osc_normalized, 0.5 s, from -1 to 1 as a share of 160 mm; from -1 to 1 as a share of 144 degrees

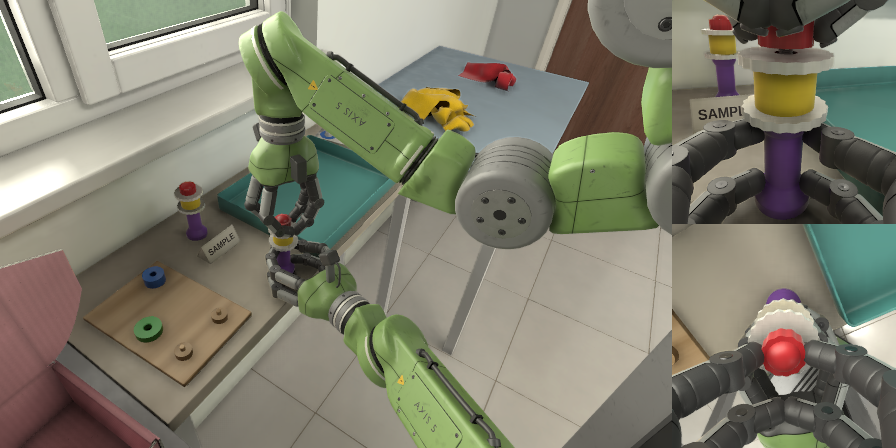R 389 -337 117, -3 5 -100, -83 -56 0, 20, tips 18 -18 146, 18 19 146, -18 5 141, -18 -5 141. L 394 -348 36, 65 -75 -10, -75 -66 0, 17, tips 18 16 146, 18 -17 145, -18 -19 146, -18 18 146. Base. Camera 322 164 548, -1 -76 -65, -100 -3 6

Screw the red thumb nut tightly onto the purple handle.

[0.109, 0.000, -0.005, -0.001, 0.002, -0.433, 0.91, 0.000, 0.000, 0.000, 0.000, 0.000, 0.000, 0.000, 0.000, 0.000, 0.000, 0.004, 0.008, 0.000, 0.000, 0.000, 0.000, 0.000, 0.000, 0.97, 0.000, 0.000, 0.000, 0.000, 0.000, 0.000, 0.000, 0.000, 0.000, 0.000, 0.000, 0.000, 0.000, 0.000, 0.000]
